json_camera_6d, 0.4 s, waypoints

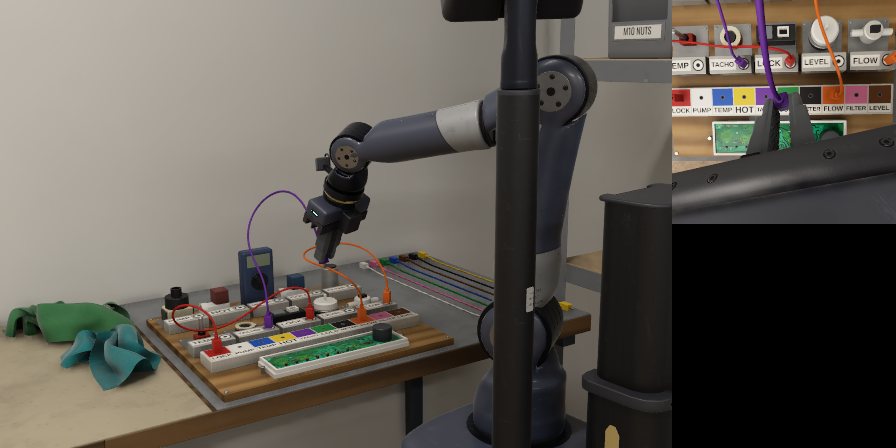R -20 51 1426, -23 79 57, 72 -26 64, 13. Base. Camera 547, -3 -98 -22
{"arm": {"position": [-0.020, 0.051, 1.426], "rotation": [-0.655, -0.559, 0.509, 0.720, -0.257, 0.644], "gripper": 0.013}, "base": [0.000, 0.000, 0.000]}

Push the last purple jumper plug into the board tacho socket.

{"arm": {"position": [-0.054, 0.124, 1.430], "rotation": [-0.501, -0.732, 0.461, 0.790, -0.170, 0.588], "gripper": 0.000}, "base": [0.000, 0.000, 0.000]}
